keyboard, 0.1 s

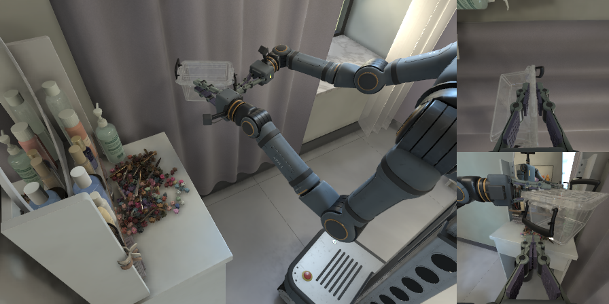R 39 589 813, -70 17 -69, -71 0 71, 0. L -82 517 733, -70 0 71, 0 -100 0, 12. Camera 840, 1 74 67, 100 -1 0

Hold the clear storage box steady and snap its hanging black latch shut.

R> d2 r3 L> x12
